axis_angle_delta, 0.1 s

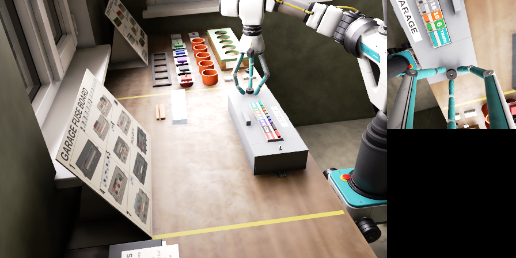R 534 -50 83, 0 0 -100, 68 -73 0, 35, tips 0 -23 199, 21 12 199, -21 12 200. Base. Camera 818 1018 666, -6 -83 -56, -99 11 -6

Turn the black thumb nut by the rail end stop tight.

position: -0.1 -0.1 0.1; rotation: 0.00 0.00 1.00 34.5; thumb: 0.0 0.1 0.0; index: 0.0 0.0 0.0; middle: 0.1 0.0 0.0
base: 0.0 0.0 0.0
